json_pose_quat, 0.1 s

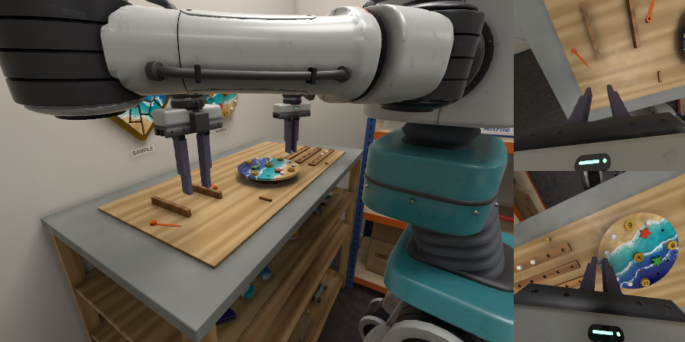R 491 -180 89, 0 0 -100, 37 93 0, 14. L 420 284 121, 0 0 -100, -2 -100 0, 37. Base. Camera -15 566 334, 63 -69 -35, -75 -67 -2
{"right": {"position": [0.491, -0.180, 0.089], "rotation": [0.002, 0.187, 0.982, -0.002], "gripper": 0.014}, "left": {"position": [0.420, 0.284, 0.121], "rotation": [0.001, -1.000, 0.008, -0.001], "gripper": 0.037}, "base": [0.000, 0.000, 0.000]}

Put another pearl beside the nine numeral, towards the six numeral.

{"right": {"position": [0.480, -0.125, 0.092], "rotation": [0.001, 0.187, 0.982, 0.001], "gripper": 0.000}, "left": {"position": [0.419, 0.285, 0.121]}}
